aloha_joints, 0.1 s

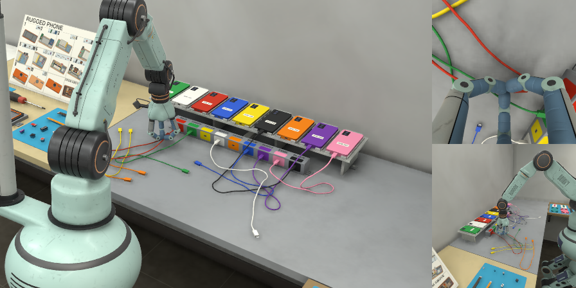R joints -13 34 101 -3 36 37, 470 113 27, -1 0 -100, 93 -37 -1, 1, tips 0 -3 133, 9 6 131, -10 7 133. Torso joints 245. Base. Camera -874 -842 1019, 74 41 -53, 48 -87 0
[-0.222, 0.595, 1.765, -0.058, 0.631, 0.641, 0.01, 0.000, -0.003, 0.133, 0.009, 0.006, 0.131, -0.010, 0.007, 0.133, 0.245, 0.000, 0.000, 0.000]

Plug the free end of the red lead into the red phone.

[-0.222, 0.594, 1.765, -0.058, 0.632, 0.640, 0.00, 0.000, 0.000, 0.131, 0.008, 0.004, 0.130, -0.007, 0.004, 0.130, 0.245, 0.000, 0.000, 0.000]
